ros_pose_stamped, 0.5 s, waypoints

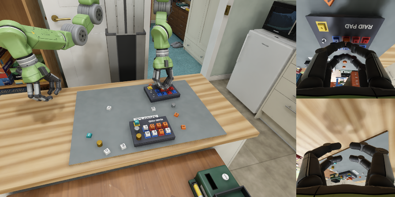R 506 -371 96, 11 22 -97, -89 46 0, 17, tips 18 -17 131, 18 17 131, -18 16 131, -18 -17 131. L 452 131 65, 34 5 -94, -14 99 0, 1, tips 18 8 145, 18 -9 146, -18 -6 146, -18 4 146. Base. Camera 1118 -107 546, -76 18 -63, 20 98 4
right_pose: {position: {x: 0.5061, y: -0.3706, z: 0.0957}, orientation: {x: -0.518, y: 0.847, z: 0.066, w: 0.103}}
right_gripper: {position: 0.0173}
right_thumb: {thumb_x: 0.0183, thumb_y: -0.0167, thumb_z: 0.1309}
right_index: {index_x: 0.0184, index_y: 0.0166, index_z: 0.1307}
right_middle: {middle_x: -0.0184, middle_y: 0.0162, middle_z: 0.1307}
right_ring: {ring_x: -0.0184, ring_y: -0.0166, ring_z: 0.1305}
left_pose: {position: {x: 0.4524, y: 0.1308, z: 0.0651}, orientation: {x: -0.067, y: 0.983, z: 0.012, w: 0.172}}
left_gripper: {position: 0.0011}
left_thumb: {thumb_x: 0.0177, thumb_y: 0.0080, thumb_z: 0.1451}
left_index: {index_x: 0.0184, index_y: -0.0091, index_z: 0.1455}
left_middle: {middle_x: -0.0184, middle_y: -0.0060, middle_z: 0.1457}
left_ring: {ring_x: -0.0184, ring_y: 0.0037, ring_z: 0.1458}
base: {forward: 0.0000, left: 0.0000, turn_left: 0.000}

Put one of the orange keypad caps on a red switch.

right_pose: {position: {x: 0.5070, y: -0.3702, z: 0.0959}, orientation: {x: -0.518, y: 0.847, z: 0.066, w: 0.103}}
right_gripper: {position: 0.0170}
right_thumb: {thumb_x: 0.0182, thumb_y: -0.0163, thumb_z: 0.1313}
right_index: {index_x: 0.0184, index_y: 0.0162, index_z: 0.1307}
right_middle: {middle_x: -0.0184, middle_y: 0.0160, middle_z: 0.1306}
right_ring: {ring_x: -0.0184, ring_y: -0.0164, ring_z: 0.1305}
left_pose: {position: {x: 0.4545, y: 0.1309, z: 0.0657}, orientation: {x: -0.068, y: 0.984, z: 0.012, w: 0.165}}
left_gripper: {position: 0.0000}
left_thumb: {thumb_x: 0.0187, thumb_y: -0.0115, thumb_z: 0.1346}
left_index: {index_x: 0.0184, index_y: 0.0204, index_z: 0.1281}
left_middle: {middle_x: -0.0184, middle_y: 0.0232, middle_z: 0.1273}
left_ring: {ring_x: -0.0184, ring_y: -0.0256, ring_z: 0.1265}
base: {forward: -0.0001, left: 0.0001, turn_left: 0.000}
